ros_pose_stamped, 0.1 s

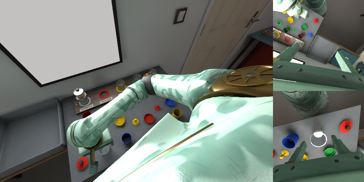R 271 -9 92, 1 0 -100, 26 97 0, 75. L 385 148 470, 0 0 -100, 0 100 0, 110. Base. Head -41 52. Camera 92 -49 631, 46 -41 -79, -66 -75 0
right_pose: {position: {x: 0.2714, y: -0.0093, z: 0.0918}, orientation: {x: 0.129, y: 0.992, z: 0.001, w: 0.005}}
right_gripper: {position: 0.0755}
left_pose: {position: {x: 0.3846, y: 0.1483, z: 0.4702}, orientation: {x: 0.001, y: -1.000, z: 0.000, w: 0.002}}
left_gripper: {position: 0.1100}
base: {forward: 0.0000, left: 0.0000, turn_left: 0.000}
head: {pan: -0.721, tilt: 0.910}

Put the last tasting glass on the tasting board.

right_pose: {position: {x: 0.2719, y: -0.0106, z: 0.0855}, orientation: {x: 0.129, y: 0.992, z: 0.001, w: 0.005}}
left_pose: {position: {x: 0.3847, y: 0.1482, z: 0.4702}, orientation: {x: 0.001, y: -1.000, z: 0.000, w: 0.002}}
base: {forward: -0.0001, left: 0.0000, turn_left: 0.000}
head: {pan: -0.719, tilt: 0.910}
